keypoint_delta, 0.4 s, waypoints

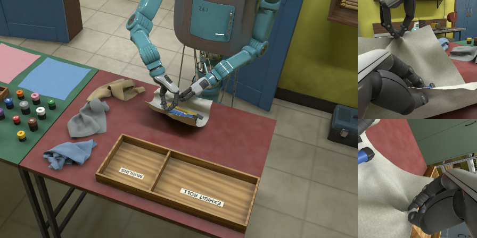R 16 1117 1187, -14 91 -38, 93 0 -36, 0, tips 14 44 122, 20 57 125, 4 52 122. L 83 1198 1346, -70 72 5, 34 27 90, 0, tips 16 -43 123, 22 -55 125, 4 -52 124. Base. Camera 2025, 4 70 71, 100 -6 0

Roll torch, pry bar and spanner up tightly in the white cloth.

R497509492497496492497496492t503513495i500487495m500500500 L491487476514501537513510536t501488496i499510496m500503499 B500500500
